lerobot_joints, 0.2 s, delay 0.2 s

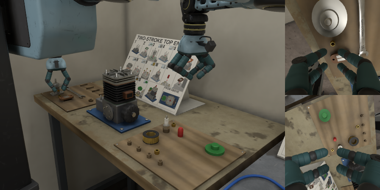R joints 81 68 -90 126 -98 85 89, 382 -233 195, 0 1 -100, -87 50 0, 14, tips 19 -15 109, 19 15 109, -19 15 109, -19 -15 109. L joints 75 83 -110 104 -91 59 -10, 349 393 54, -8 -14 -99, 87 -49 -1, 22, tips 19 19 131, 19 -19 131, -19 -19 131, -19 19 131. Torso joints 843. Base. Camera -278 -561 412, 74 57 -34, 61 -79 0
{"right_j1.pos": 80.8, "right_j2.pos": 67.9, "right_j3.pos": -89.9, "right_j4.pos": 126.4, "right_j5.pos": -97.9, "right_j6.pos": 84.8, "right_j7.pos": 88.9, "right_grip.pos": 13, "right_thumb_x.pos": 18.6, "right_thumb_y.pos": -15.2, "right_thumb_z.pos": 109.0, "right_index_x.pos": 18.6, "right_index_y.pos": 15.2, "right_index_z.pos": 109.1, "right_middle_x.pos": -18.6, "right_middle_y.pos": 15.2, "right_middle_z.pos": 108.8, "right_ring_x.pos": -18.6, "right_ring_y.pos": -14.5, "right_ring_z.pos": 108.9, "left_j1.pos": 75.0, "left_j2.pos": 83.2, "left_j3.pos": -109.6, "left_j4.pos": 104.4, "left_j5.pos": -90.9, "left_j6.pos": 58.6, "left_j7.pos": -9.9, "left_grip.pos": 19, "left_thumb_x.pos": 18.6, "left_thumb_y.pos": 18.7, "left_thumb_z.pos": 130.6, "left_index_x.pos": 18.6, "left_index_y.pos": -19.3, "left_index_z.pos": 131.1, "left_middle_x.pos": -18.6, "left_middle_y.pos": -19.0, "left_middle_z.pos": 131.4, "left_ring_x.pos": -18.6, "left_ring_y.pos": 19.2, "left_ring_z.pos": 131.1, "t1.pos": 843.2, "forward.pos": 0.0, "left.pos": 0.0, "turn_left.pos": 0.0}

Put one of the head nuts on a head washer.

{"right_j1.pos": 80.8, "right_j2.pos": 67.9, "right_j3.pos": -89.9, "right_j4.pos": 126.3, "right_j5.pos": -97.9, "right_j6.pos": 84.8, "right_j7.pos": 88.9, "right_grip.pos": 13, "right_thumb_x.pos": 18.6, "right_thumb_y.pos": -15.3, "right_thumb_z.pos": 108.9, "right_index_x.pos": 18.6, "right_index_y.pos": 15.1, "right_index_z.pos": 109.2, "right_middle_x.pos": -18.6, "right_middle_y.pos": 15.2, "right_middle_z.pos": 108.7, "right_ring_x.pos": -18.6, "right_ring_y.pos": -14.7, "right_ring_z.pos": 109.0, "left_j1.pos": 72.5, "left_j2.pos": 77.7, "left_j3.pos": -110.6, "left_j4.pos": 87.4, "left_j5.pos": -65.1, "left_j6.pos": 60.9, "left_j7.pos": -27.2, "left_grip.pos": 20, "left_thumb_x.pos": 18.6, "left_thumb_y.pos": 18.9, "left_thumb_z.pos": 130.6, "left_index_x.pos": 18.6, "left_index_y.pos": -19.5, "left_index_z.pos": 130.6, "left_middle_x.pos": -18.6, "left_middle_y.pos": -18.6, "left_middle_z.pos": 131.6, "left_ring_x.pos": -18.6, "left_ring_y.pos": 19.0, "left_ring_z.pos": 131.6, "t1.pos": 843.5, "forward.pos": 0.0, "left.pos": 0.0, "turn_left.pos": 0.0}
